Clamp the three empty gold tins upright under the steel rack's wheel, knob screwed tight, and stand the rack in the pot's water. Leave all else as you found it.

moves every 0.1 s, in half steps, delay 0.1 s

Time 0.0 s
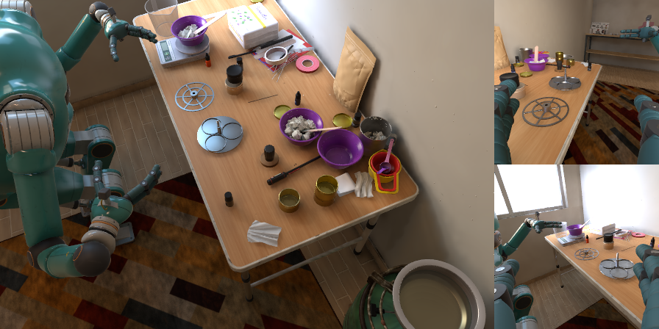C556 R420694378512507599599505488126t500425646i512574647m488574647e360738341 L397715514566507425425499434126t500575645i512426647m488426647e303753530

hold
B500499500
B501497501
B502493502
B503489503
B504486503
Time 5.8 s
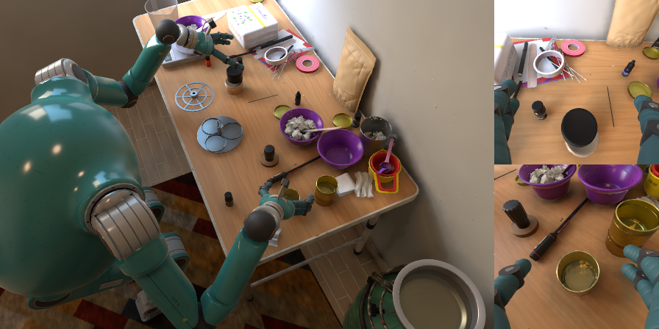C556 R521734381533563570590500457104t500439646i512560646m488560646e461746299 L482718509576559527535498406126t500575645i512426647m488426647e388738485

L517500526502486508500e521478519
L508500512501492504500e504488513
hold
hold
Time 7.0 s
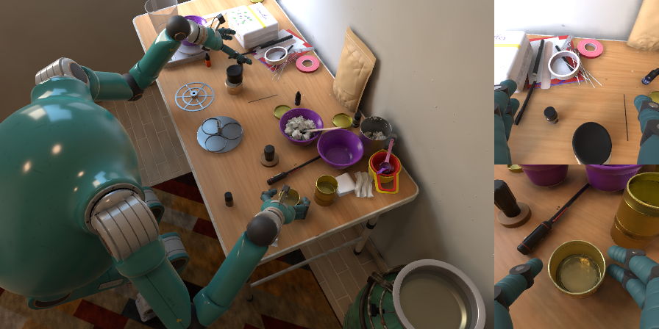C556 R521745383533563570590500457069t500453646i512539646m488539646e454749299 L484718513572562533542500409126t500575645i512426647m488426647e391735487

Rt500508500i500495500m500495500
Rt500509500i500496500m500496500
Rt500501500i500497500m500497500
Rt500504499i500495499m500494499
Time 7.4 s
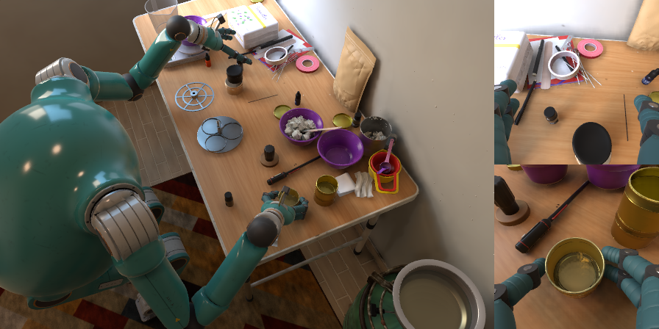C556 R521746383533563570590500457057t500460646i512534647m488536647e454749299 L484718513572562533542500409126t500575645i512426647m488426647e391735487

R500496500
R501482502t500505499i500495499m500494499
R500462506i500496500
R495442523500496500500t500505500m500494500
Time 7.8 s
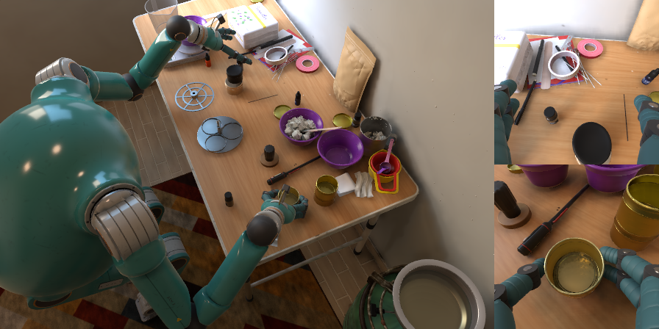C556 R521742383533563570590500457056t500460645i512532646m488534646e457748300 L484718513572562533542500409126t500575645i512426647m488426647e391735487

R491430545500492500500e573488537
R489426562500490500500e583484555
R485428572500488500500e586478565
R482430575500486500500e584472572
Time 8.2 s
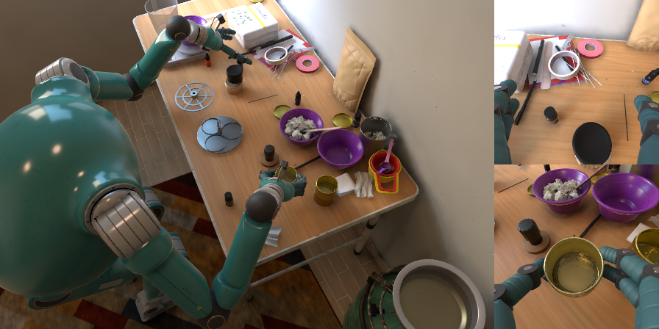C556 R519726396528563573593500464056t500460646i512532646m488534647e474744310 L484718513572562533542500409126t500575645i512426647m488426647e391735487

R480434576500486500500e578470578
R473440580500486500500e566468582
R466448582500486500500e552468584
R457458583500484500500e540470578
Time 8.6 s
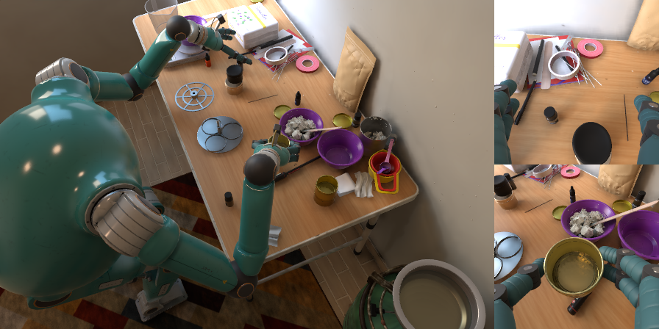C556 R513713413520563575596500474056t500460646i512532646m488534647e489737328 L484718513571562533542500409126t500575645i512426647m488426647e391735487

R451468583502484499500e540464559
R443482584502486499500e528470554
R437494579500486500500e509484562
R430504575500486500500e491498564
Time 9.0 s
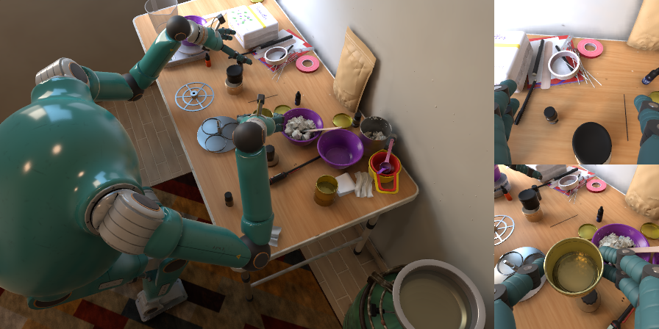C556 R501708431512563577599500485056t500460646i512532646m488534647e495732342 L484718513571562533542500409126t500575645i512426647m488426647e391735487

R426512570500486500500e483506558
R422520563503486501500e476510550
R419526555503486501500e469516541
R417532548500486500500e465518536
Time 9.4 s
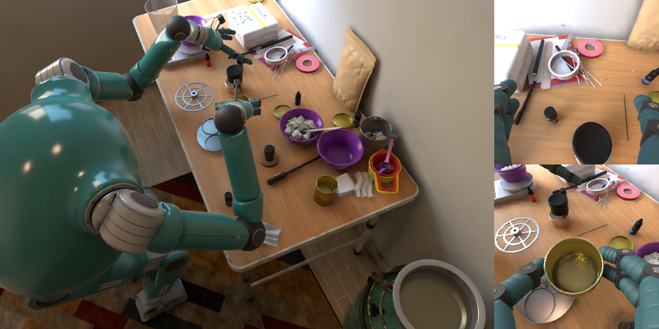C556 R484713446504563578600500495056t500460646i512532646m488534647e490734353 L484718513571562533542500409126t500575645i512426647m488426647e391735487

R415536544500486500500
R417540537500488500500
R424538531500488500500
R442528523500490500500
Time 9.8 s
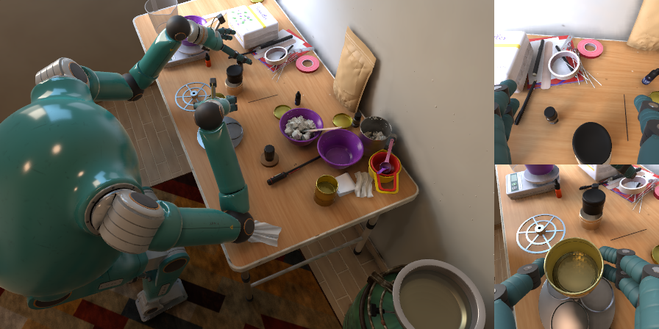C556 R466721454497563577600500504055t500460646i512532646m488534647e483737359 L484718513571562533542500409126t500575645i512426647m488426647e391735487

R463518516
R483510507501498502500
Re492506501
hold
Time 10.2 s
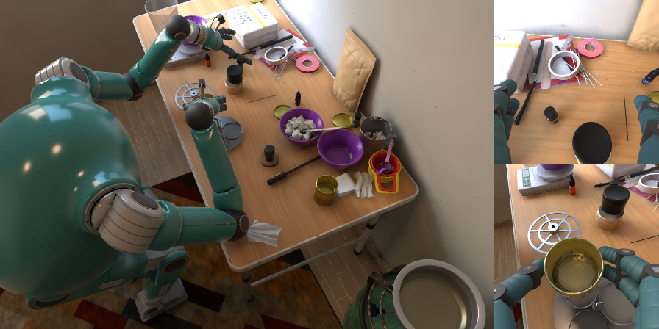C556 R461724457494563577600500507055t500460646i512532646m488534647e481739360 L484718513572562533542500409126t500575645i512426647m488426647e391735487

hold
hold
Re531480492
Re563458486
Re572444483
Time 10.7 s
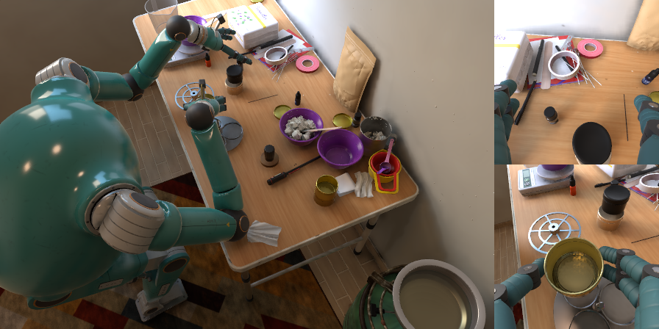C556 R461723457494563577600500507055t500460646i512532646m488534647e487734359 L484718513572562533542500409126t500575645i512426647m488426647e391735487

Re567440487
R500500500e563436488
Re558432490
Re546438494
